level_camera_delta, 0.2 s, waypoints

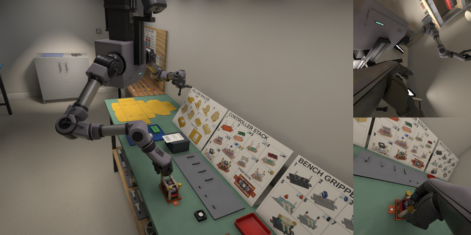R -20 640 730, 0 100 -1, 99 0 -15, 15, tips 14 31 124, 22 62 125, 5 61 125, -12 41 59, -27 38 54. L 69 378 1256, 50 -18 -85, 83 39 40, 96, tips 15 12 123, 26 -105 124, 5 -106 125, -16 -106 122, -40 -102 103. Base. Camera 727, 3 44 90, 100 -7 0

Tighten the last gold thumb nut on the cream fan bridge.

R500499499501451500501t501500500i500500500m500500500r500499505l500499503 L501500500500500500500t500500500i500500500m500500500 B500500500
